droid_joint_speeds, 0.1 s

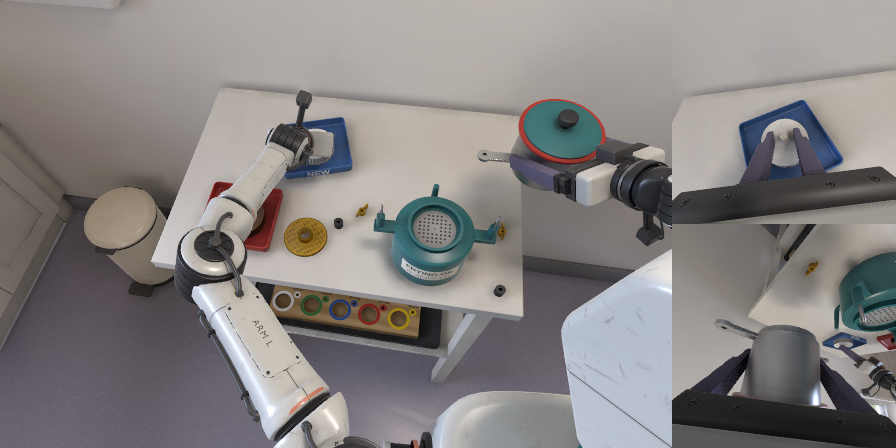R joints 129 33 -126 115 -126 35 -99, 586 -50 233, 73 38 -57, -46 89 1, 114. L joints 94 45 -117 61 -89 30 20, 736 393 48, 67 -3 -74, -5 -100 0, 35. Torso joints 354. Base. Camera 49 233 890, 48 9 -87, 10 -99 -5

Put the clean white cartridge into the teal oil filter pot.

[0.00, 0.00, 0.00, 0.00, 0.00, 0.00, 0.00, 0.18, 0.00, 0.00, 0.00, 0.00, 0.00, 0.00, 0.00, 1.00, 0.000, 0.000, 0.000, 0.00]
